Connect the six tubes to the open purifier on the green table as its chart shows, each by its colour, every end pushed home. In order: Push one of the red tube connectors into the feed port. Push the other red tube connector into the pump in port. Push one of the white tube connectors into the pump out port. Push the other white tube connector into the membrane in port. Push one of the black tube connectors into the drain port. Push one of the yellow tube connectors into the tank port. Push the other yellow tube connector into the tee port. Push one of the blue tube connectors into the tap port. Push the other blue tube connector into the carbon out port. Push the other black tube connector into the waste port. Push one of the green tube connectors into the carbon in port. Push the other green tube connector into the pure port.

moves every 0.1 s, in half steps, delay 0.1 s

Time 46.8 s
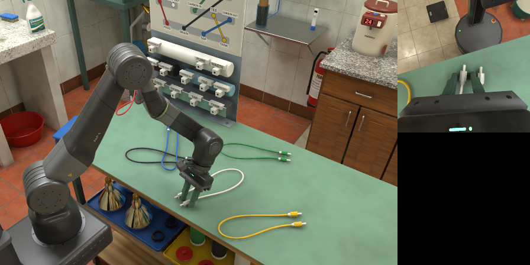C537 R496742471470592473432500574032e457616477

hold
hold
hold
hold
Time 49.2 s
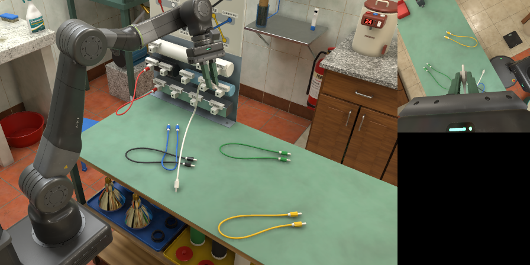C537 R516647512525590464418500442015e428600479

R473436562499444498500
R460450566499444498500
R448462569499444498500
R436476572502444499500
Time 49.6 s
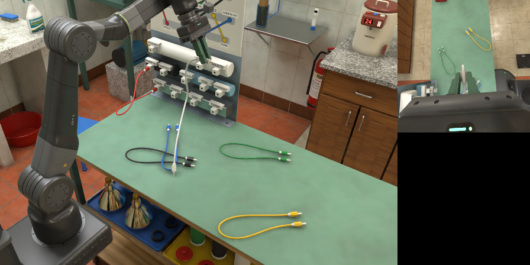C537 R507633529541589479455500411015e419597478

R426488575502444499500
R418494576500442500500
R414498576500442500500
R412506577501444502500
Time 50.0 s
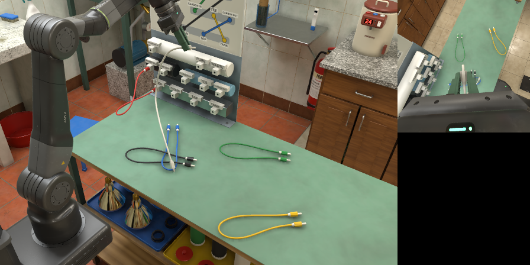C537 R492632544547588496492499400015e411595475

R410516578501444502500
R413530579503446501500
R415542580501448502500
R421556577501452502500
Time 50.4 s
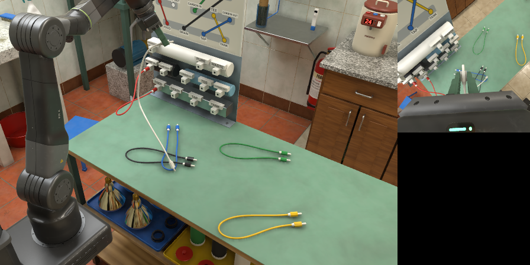C537 R471638564543588517538499408015e403593473

R427572572500458504500
R438584563500464504500
R447594557499470503500
R453598552499474503500
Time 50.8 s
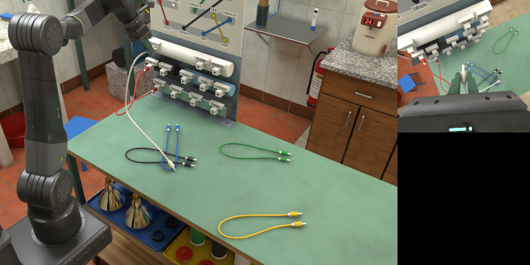C537 R457656579535589528563499422015e401595478

R457604550500478504500
R460604547497480503500
R462604548497480503500
R473598552499480503500
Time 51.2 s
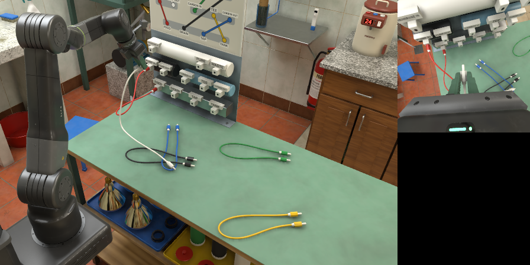C537 R448676589529591531573499432015e401597486

R485590559499482503500
R504572562499488503500
R519556562501492502500
R532540562
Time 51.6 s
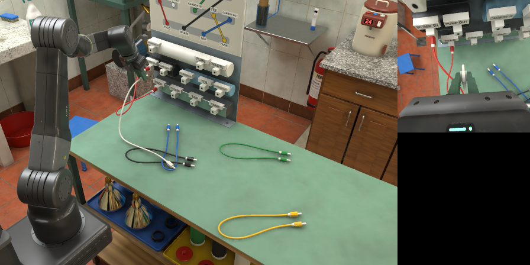C537 R448696604524591533581500441015e404608505

R539530562
R536520552500500500500
R530512537
R516504517
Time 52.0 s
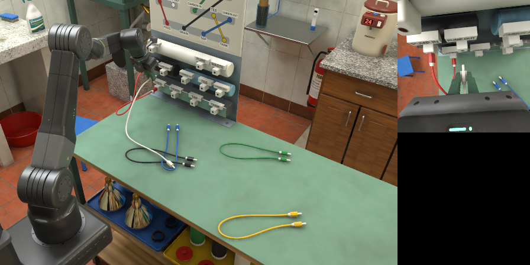C537 R454701615523592533581500442015e408616514

hold
hold
hold
hold
hold
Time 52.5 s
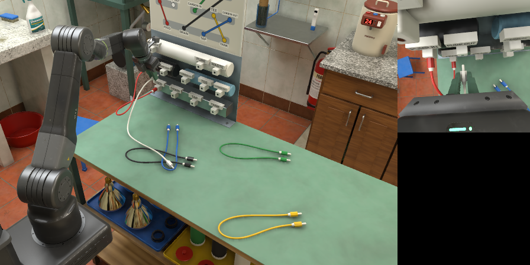C537 R456702617524591533581500442015e409618517

R501498497
R503498497
hold
hold
hold
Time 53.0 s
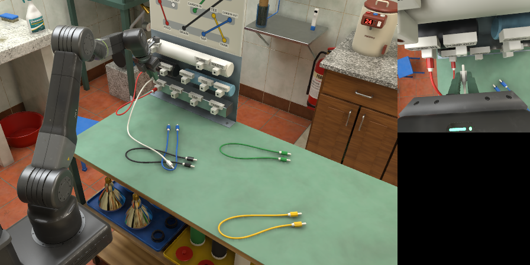C537 R456702617524591533581500442015e409618517

hold
hold
R507498506502500499500
R512498512
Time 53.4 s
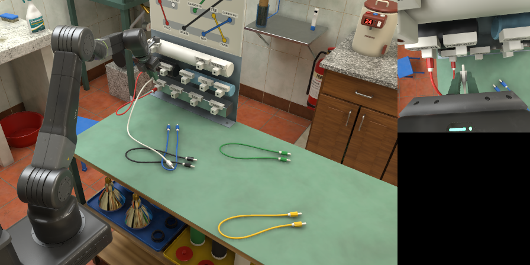C537 R456702617524591533581500442015e409618517

R513498514502500499500
R510496513
R509496509
R509498509
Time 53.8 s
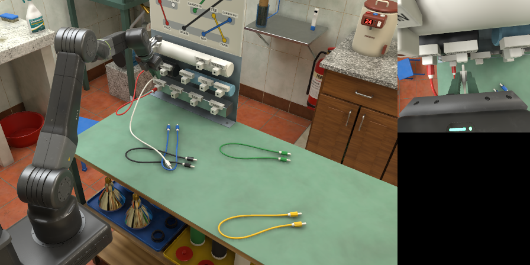C537 R459702621524591534581500442015e410621519

R509500509
R509498509
R511498510502500499500
R513500514
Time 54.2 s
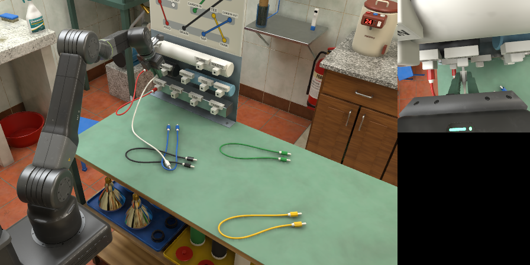C537 R460702623524591534582500442015e412623522

R514500516
R514502518504500498500
R514502516
hold
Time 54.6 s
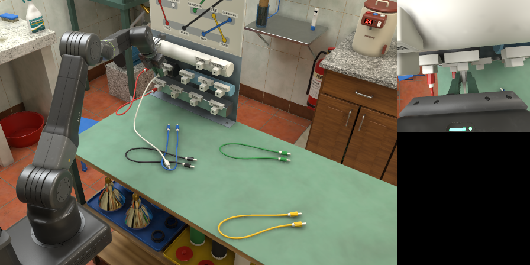C537 R461702624524591534582500442015e412625523

hold
R503500503
R498498496501500497517
hold
R500498496502500499500
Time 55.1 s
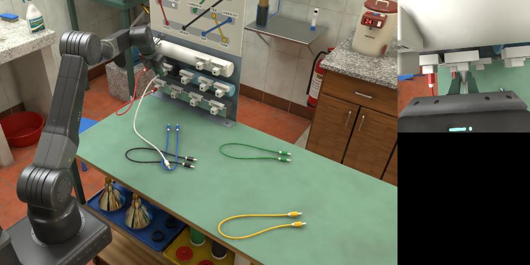C537 R461702624524591533582499442015e412624523

hold
hold
R498496496
R498492495
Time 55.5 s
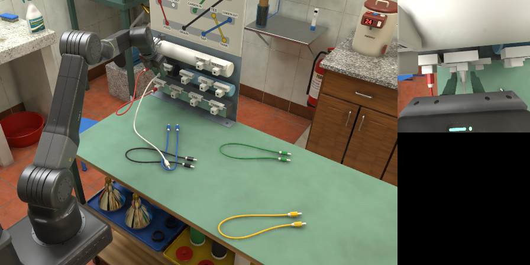C537 R462702624524591534582500442032e412624522

R491472480500502500500
R485454461500506500500
R490450434502520499500
R500460412502538499500
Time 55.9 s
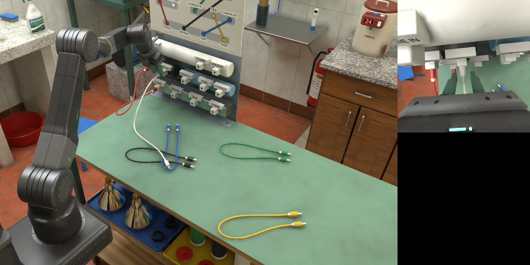C537 R459695618526591533579500439032e409616515

R512478400502550499500
R522494398501556497500
R526502396501558497500
R524504397501560497500
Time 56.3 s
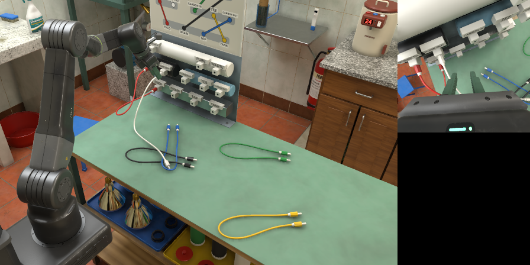C537 R462692600536590525555500417032e407608505

R522510398499560498500
R521518401499560498500
R520526403498560496500
R519532406498560496500
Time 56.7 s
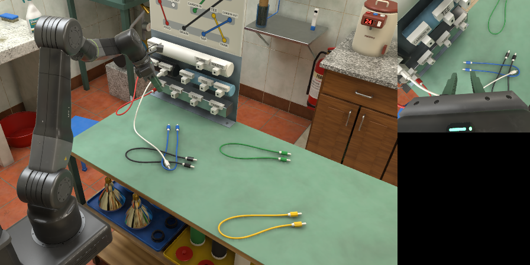C537 R467695575546589504507501400032e407603497

R518540409500560496500
R516546409498558496500
R514552413499558498500
R513558415499560498500
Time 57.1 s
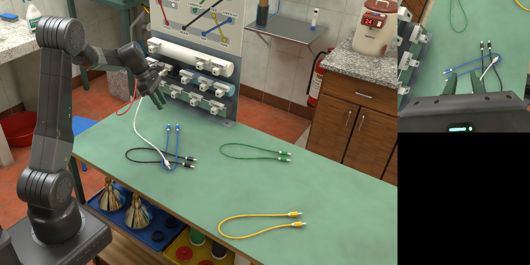C537 R471703558546588485468500405032e409604497

R511560416497560497500
R511560416497558497500
R510558419499556498500
R508554424499554498500
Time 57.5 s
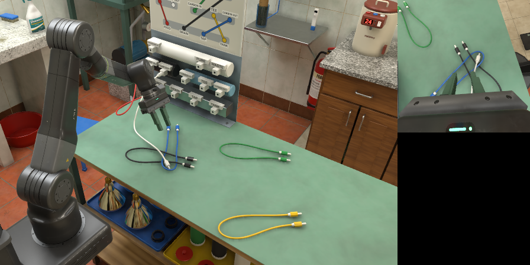C537 R474718537534587463426500433032e417608501

R506544440497544499500
R505530458497530499500
R501516478500516500500
hold
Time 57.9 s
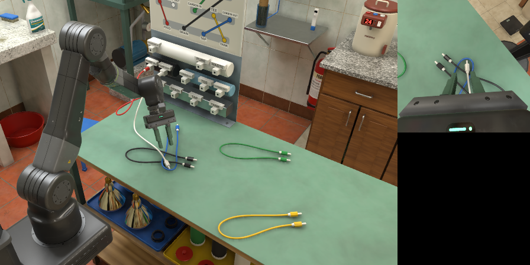C537 R475726527523586454410500456032e421610503

R499498498500500500500
hold
R499502498503500501488
R500518489511498504500
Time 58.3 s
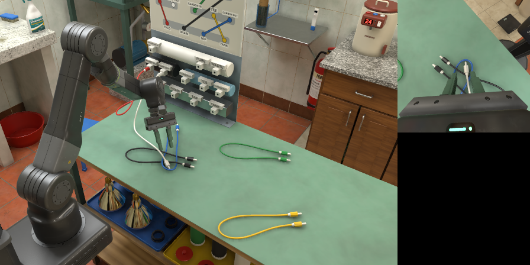C537 R475727526522586454409500458032e422611503

R500536480517496508500
R501540478519496509500
R500538480517498508500
R500530485511498506500
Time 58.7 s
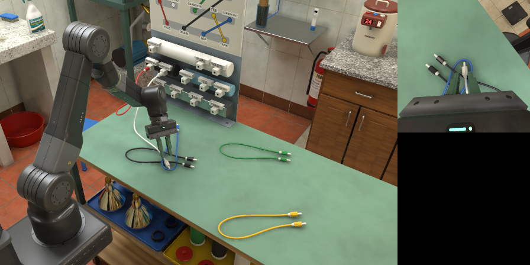C537 R475735522518592465410500456020e424610501

R501524488
R502522490
R502520490
R501512493
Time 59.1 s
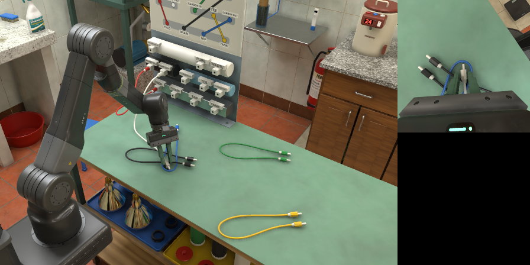C537 R476740520516593468410500455020e427611501

hold
R500504496500500500481
hold
hold
